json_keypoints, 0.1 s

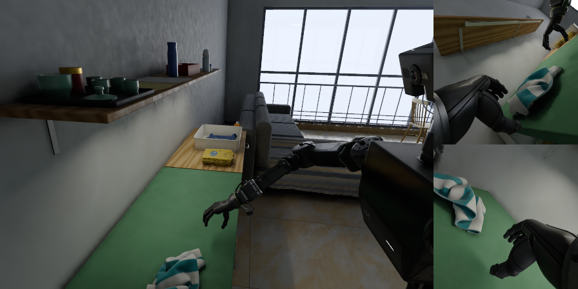R 558 -263 863, 26 6 -96, 94 23 26, 57, tips 13 4 104, 18 74 106, 3 74 105, -10 75 102, -23 76 91. L 598 104 848, 47 -51 -72, -49 53 -69, 57, tips 13 -4 104, 18 -74 105, 3 -74 105, -10 -75 102, -22 -74 91. Base. Camera 452 521 1500, 12 -93 -35, -99 -14 2
{"right": {"points": [526.8, -270.8, 978.8, 521.4, -271.9, 852.8, 593.7, -254.2, 873.2], "thumb": [12.9, 4.5, 104.5], "index": [17.9, 74.2, 105.6], "middle": [3.1, 74.4, 105.4], "ring": [-10.5, 74.6, 101.8], "little": [-23.3, 76.3, 91.2]}, "left": {"points": [541.1, 165.0, 935.0, 578.5, 124.5, 821.7, 616.6, 83.9, 874.9], "thumb": [12.8, -4.5, 104.2], "index": [17.6, -74.3, 105.2], "middle": [3.5, -74.0, 105.3], "ring": [-10.4, -74.7, 102.2], "little": [-22.3, -73.8, 91.4]}, "base": [0.0, 0.0, 0.000]}

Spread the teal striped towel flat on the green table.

{"right": {"points": [527.0, -271.1, 978.9, 521.4, -272.2, 853.0, 593.9, -254.4, 873.4], "thumb": [13.0, 4.3, 104.5], "index": [17.9, 74.3, 105.6], "middle": [3.1, 74.5, 105.4], "ring": [-10.5, 74.7, 101.9], "little": [-23.2, 76.5, 91.9]}, "left": {"points": [538.0, 145.6, 920.3, 578.9, 102.3, 809.1, 615.7, 63.3, 864.8], "thumb": [12.8, -4.3, 104.2], "index": [17.6, -74.4, 105.2], "middle": [3.5, -74.1, 105.3], "ring": [-10.3, -74.9, 102.2]}, "base": [0.0, 0.2, 0.000]}
